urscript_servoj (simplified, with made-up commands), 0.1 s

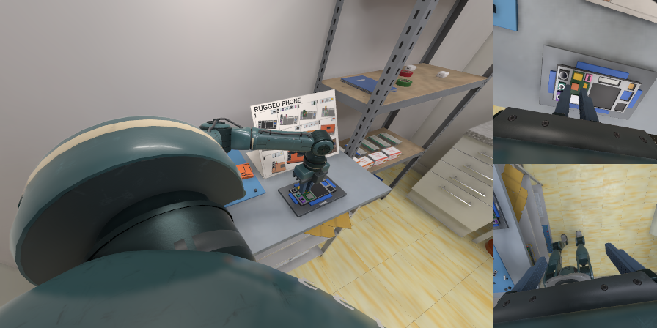R joints 121 41 -89 120 -59 97 -100, 328 -130 370, 0 0 -100, 0 -100 0, 110. L joints 51 51 -61 90 67 -86 115, 478 312 48, 0 -1 -100, 99 -13 0, 17. Torso joints 480. Base. Head 58 43. Camera 73 70 563, 39 62 -68, 85 -53 0
right: servoj([2.1088, 0.7240, -1.5505, 2.0864, -1.0315, 1.6918, -1.7414])
right: rq_move(0)
left: servoj([0.8866, 0.8988, -1.0654, 1.5644, 1.1765, -1.5036, 2.0156])
left: rq_move(216)
set_torso([0.480])
set_base([0.000, 0.000, 0.0000])
set_head([1.0153, 0.7490])

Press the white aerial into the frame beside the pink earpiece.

left: servoj([0.8936, 0.9018, -1.0608, 1.5682, 1.1818, -1.5149, 2.0151])
set_base([0.000, 0.000, 0.0002])
